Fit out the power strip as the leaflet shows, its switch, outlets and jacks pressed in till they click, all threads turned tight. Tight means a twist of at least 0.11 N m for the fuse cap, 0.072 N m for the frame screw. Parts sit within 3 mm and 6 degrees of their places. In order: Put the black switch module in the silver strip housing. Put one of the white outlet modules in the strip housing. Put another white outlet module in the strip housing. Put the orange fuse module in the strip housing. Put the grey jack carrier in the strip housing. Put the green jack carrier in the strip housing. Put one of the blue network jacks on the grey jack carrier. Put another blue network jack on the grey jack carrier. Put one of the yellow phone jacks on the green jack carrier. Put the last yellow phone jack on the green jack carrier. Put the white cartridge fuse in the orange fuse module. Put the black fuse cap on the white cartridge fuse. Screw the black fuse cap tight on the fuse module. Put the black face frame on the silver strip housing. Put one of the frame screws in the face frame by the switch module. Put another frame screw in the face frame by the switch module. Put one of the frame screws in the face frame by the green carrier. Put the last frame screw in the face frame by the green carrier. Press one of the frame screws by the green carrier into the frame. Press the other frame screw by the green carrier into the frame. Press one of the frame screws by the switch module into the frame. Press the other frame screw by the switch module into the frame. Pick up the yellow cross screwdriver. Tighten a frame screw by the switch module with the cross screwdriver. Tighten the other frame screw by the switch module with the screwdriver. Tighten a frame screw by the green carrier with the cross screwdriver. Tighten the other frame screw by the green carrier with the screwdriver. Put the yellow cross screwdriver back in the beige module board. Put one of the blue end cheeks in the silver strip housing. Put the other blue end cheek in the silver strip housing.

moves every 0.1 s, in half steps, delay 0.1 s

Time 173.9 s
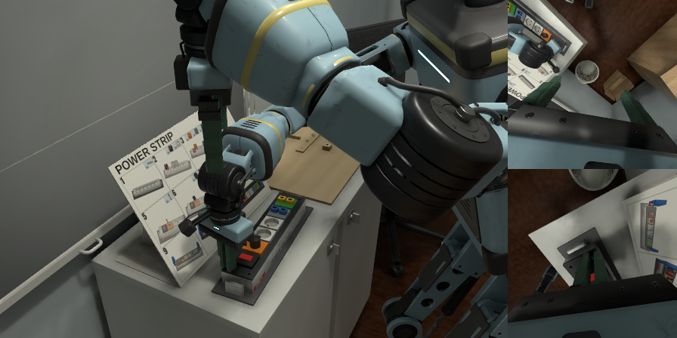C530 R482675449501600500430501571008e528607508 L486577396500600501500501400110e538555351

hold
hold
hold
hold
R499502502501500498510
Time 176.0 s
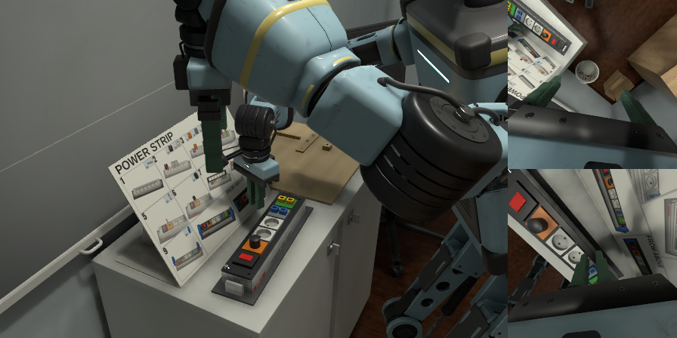C530 R499665494500600500438500579014e534607558 L486577396500600501500501400110e538555350

R538502601501494498500
R539502603500494500500
R538500601500496500500
R538500601501496498500
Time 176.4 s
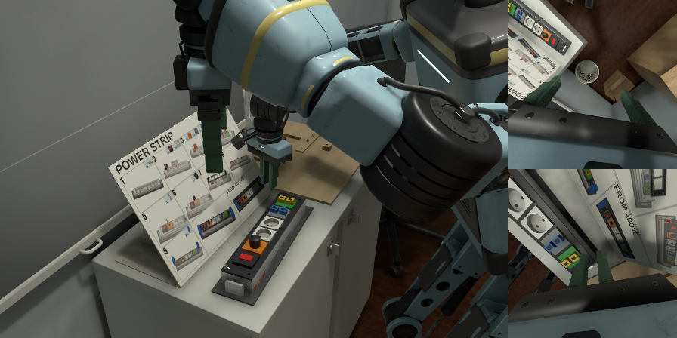C530 R508665517500600500435500576017e547604579 L486577396500600501500501400110e538555350

R538500601501494498500
R540502602
R540502602500496500500
R540500602500494500500
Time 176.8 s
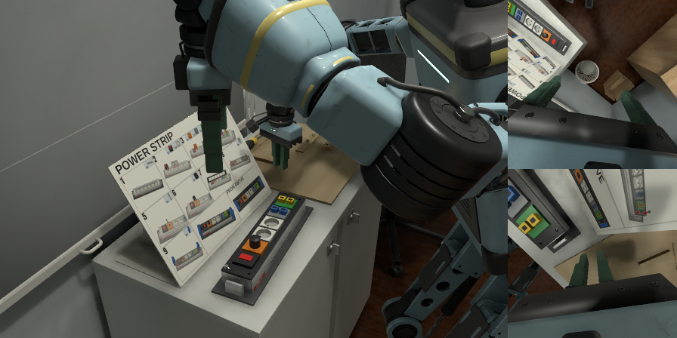C530 R516665539500600500433500574017e563598594 L486577396500600501500501400110e538555351

R540500602501494498500
R538500601501496498500
R539500603500496500500
R540500602500496500503
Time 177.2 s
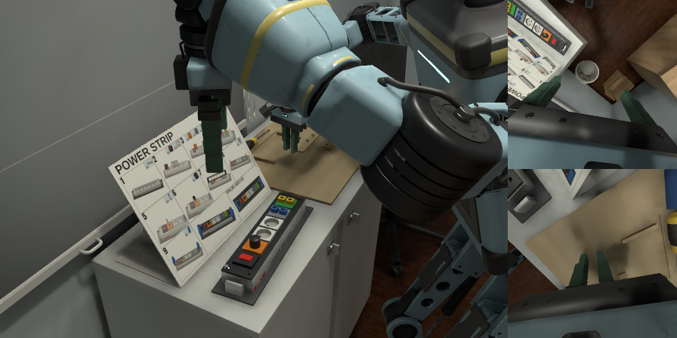C530 R525665561500600500430500571017e581589604 L486577396500600501500501400110e538555351

R540500602500494500500
R540500602
R540500602501496498500
R540502602501494498500
